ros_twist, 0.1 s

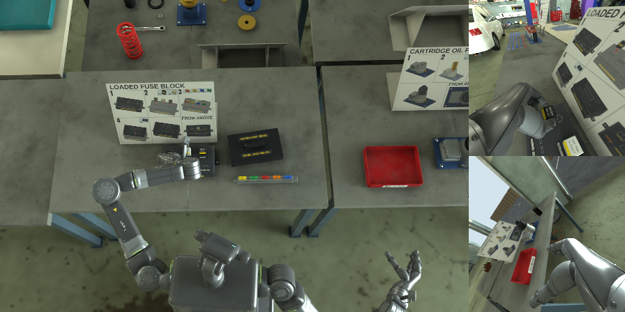R 175 -648 187, 95 20 -24, 12 -95 -30, 96, tips 15 -12 123, 21 106 124, 4 106 125, -13 107 122, -28 104 102. L 532 227 99, 52 4 -86, 7 -100 0, 11, tips 15 -29 124, 15 -65 125, 7 -45 63, -10 -43 56, -22 -42 51. Base. Camera -64 -101 1783, 34 4 -94, 6 -100 -2

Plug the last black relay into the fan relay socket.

right_twist: {linear: {x: 0.000, y: 0.000, z: 0.000}, angular: {x: 0.00, y: 0.00, z: 0.00}}
right_gripper: {position: 0.096}
right_thumb: {thumb_x: 0.000, thumb_y: 0.000, thumb_z: 0.000}
right_index: {index_x: 0.000, index_y: 0.000, index_z: 0.000}
right_middle: {middle_x: 0.000, middle_y: 0.000, middle_z: 0.000}
right_ring: {ring_x: 0.000, ring_y: 0.000, ring_z: 0.000}
right_little: {little_x: 0.000, little_y: 0.000, little_z: 0.000}
left_twist: {linear: {x: 0.075, y: -0.004, z: -0.014}, angular: {x: 0.00, y: 0.00, z: 0.00}}
left_gripper: {position: 0.000}
left_thumb: {thumb_x: 0.000, thumb_y: 0.000, thumb_z: 0.000}
left_index: {index_x: 0.000, index_y: 0.000, index_z: 0.000}
left_middle: {middle_x: 0.000, middle_y: 0.000, middle_z: 0.000}
left_ring: {ring_x: 0.000, ring_y: 0.000, ring_z: 0.000}
left_little: {little_x: 0.000, little_y: 0.000, little_z: 0.000}
cmd_vel: {linear: {x: 0.000, y: 0.000}, angular: {z: 0.00}}
